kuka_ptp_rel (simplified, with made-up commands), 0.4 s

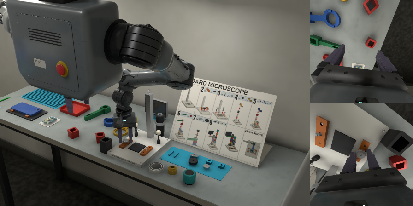R joints 56 -1 -100 79 -73 -31 130, 323 65 36, 0 0 -100, -61 79 0, 34. L joints 86 67 -121 123 -61 -20 -130, 314 326 139, 0 0 -100, -100 3 0, 94. Torso joints 512. Base. Camera -789 -844 914, 74 50 -44, 55 -83 -2

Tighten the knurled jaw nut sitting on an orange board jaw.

R: PTP_REL {A1 6.63, A2 -2.43, A3 -9.67, A4 2.30, A5 5.77, A6 7.23, A7 -42.87}
L: PTP_REL {A1 0.02, A2 0.03, A3 0.00, A4 0.09, A5 -0.05, A6 -0.01, A7 0.06}
